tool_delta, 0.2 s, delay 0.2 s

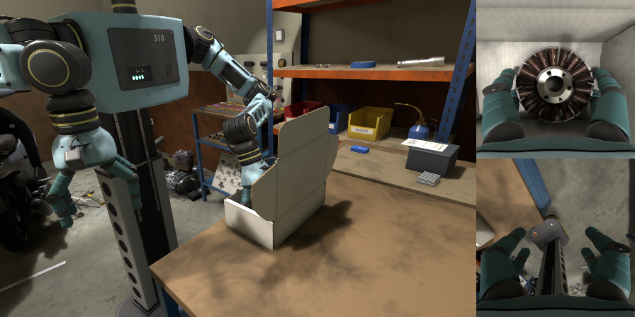R -242 227 369, 0 100 1, -92 1 -40, 87, tips 19 -52 131, 19 52 132, -19 51 131, -19 -51 131. L 58 381 551, 29 92 -28, -69 0 -72, 112, tips 19 66 131, 19 -68 130, -19 -67 130, -19 65 131. Base. Camera 1257, -2 39 92, 100 6 0

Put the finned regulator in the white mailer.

R500500500500500500499t500500500i500500500m500500500r500500500 L507499483t500500500i500501501m500501501r500501500 B500500500
